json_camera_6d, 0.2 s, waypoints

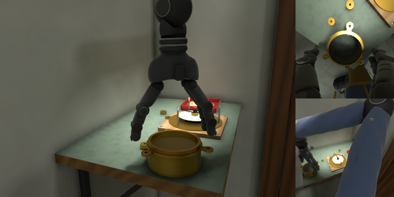R 60 71 516, 3 97 24, 98 -7 17, 152, tips 0 -89 177, 15 88 178, -15 88 178. Base. Camera 279, -3 -97 -23
{"arm": {"position": [0.060, 0.071, 0.516], "rotation": [-0.181, -0.232, 0.956, 0.983, -0.072, 0.169], "gripper": 0.152, "thumb": [0.000, -0.089, 0.177], "index": [0.015, 0.088, 0.178], "middle": [-0.015, 0.088, 0.178]}, "base": [0.000, 0.000, 0.000]}

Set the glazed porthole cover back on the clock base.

{"arm": {"position": [0.060, 0.094, 0.522], "rotation": [-0.181, -0.232, 0.956, 0.983, -0.072, 0.169], "gripper": 0.152, "thumb": [0.000, -0.089, 0.177], "index": [0.015, 0.088, 0.178], "middle": [-0.015, 0.088, 0.178]}, "base": [0.000, 0.000, 0.000]}
